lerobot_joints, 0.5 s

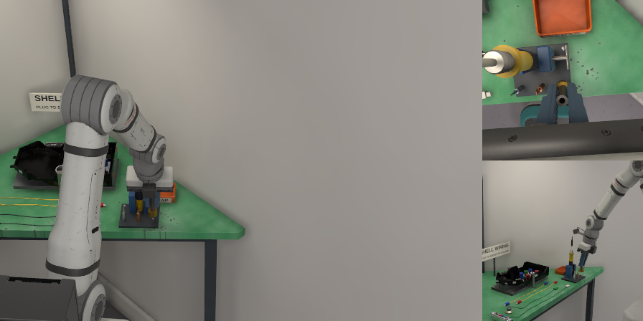R joints 14 19 125 11 23 -26, 518 -95 76, 24 2 -97, 6 -100 0, 12. Torso joints 412. Camera -994 -341 1409, 79 1 -62, 4 -100 3
{"j1.pos": 13.8, "j2.pos": 19.0, "j3.pos": 124.6, "j4.pos": 10.6, "j5.pos": 23.3, "j6.pos": -26.3, "grip.pos": 11, "t1.pos": 412.1}

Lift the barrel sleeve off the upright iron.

{"j1.pos": 13.7, "j2.pos": 22.9, "j3.pos": 125.6, "j4.pos": 13.3, "j5.pos": 18.5, "j6.pos": -29.1, "grip.pos": 0, "t1.pos": 412.3}
